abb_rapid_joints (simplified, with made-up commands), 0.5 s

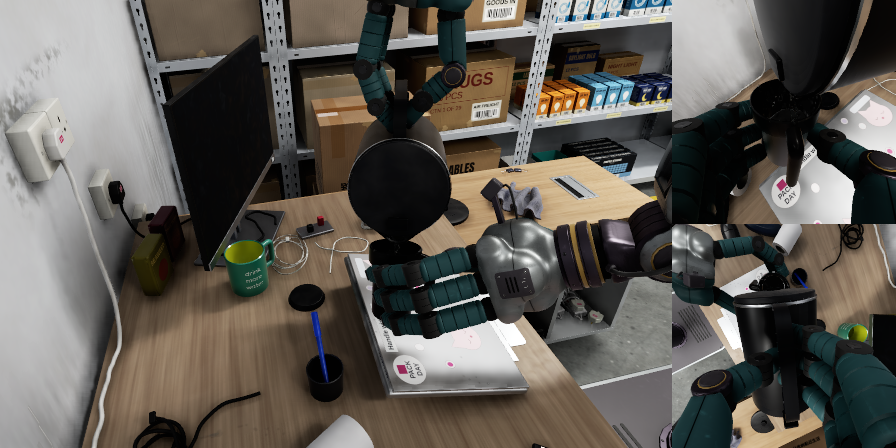R joints 9 28 13 93 -24 53 40, 752 -221 434, 15 13 -98, 90 -43 8, 0, tips 0 -10 229, 37 7 234, 0 11 234, -37 2 231. L joints -24 64 -22 118 -19 -60 73, 794 -90 205, 76 -48 -43, -62 -73 -29, 57, tips 0 45 231, 37 -40 234, 0 -41 234, -37 -38 234. Torso joints 182. Camera 987 419 682, -16 -82 -55, -98 22 -4
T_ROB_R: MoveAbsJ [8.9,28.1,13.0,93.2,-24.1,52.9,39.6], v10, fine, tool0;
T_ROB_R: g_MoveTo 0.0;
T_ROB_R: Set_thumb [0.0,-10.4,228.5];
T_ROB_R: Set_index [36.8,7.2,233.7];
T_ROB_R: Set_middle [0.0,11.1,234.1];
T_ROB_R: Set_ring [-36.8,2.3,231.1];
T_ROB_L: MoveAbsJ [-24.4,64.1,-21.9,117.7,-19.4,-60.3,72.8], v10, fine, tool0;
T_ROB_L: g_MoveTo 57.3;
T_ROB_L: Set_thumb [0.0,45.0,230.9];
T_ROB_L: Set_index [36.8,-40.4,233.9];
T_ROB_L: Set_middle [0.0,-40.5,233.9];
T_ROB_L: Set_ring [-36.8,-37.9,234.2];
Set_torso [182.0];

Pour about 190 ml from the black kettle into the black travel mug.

T_ROB_R: MoveAbsJ [18.3,26.4,18.1,96.3,-19.1,48.2,32.4], v80, fine, tool0;
T_ROB_R: Set_thumb [0.0,17.5,213.4];
T_ROB_R: Set_index [36.9,-5.1,228.4];
T_ROB_R: Set_middle [0.0,-9.2,225.5];
T_ROB_R: Set_ring [-36.9,-13.7,222.1];
T_ROB_L: MoveAbsJ [-24.4,64.0,-21.9,117.8,-19.4,-60.3,72.8], v10, fine, tool0;
T_ROB_L: g_MoveTo 42.5;
T_ROB_L: Set_thumb [0.0,7.5,217.2];
T_ROB_L: Set_index [36.9,-22.6,228.6];
T_ROB_L: Set_middle [0.0,-19.9,228.2];
T_ROB_L: Set_ring [-36.9,-18.6,228.2];
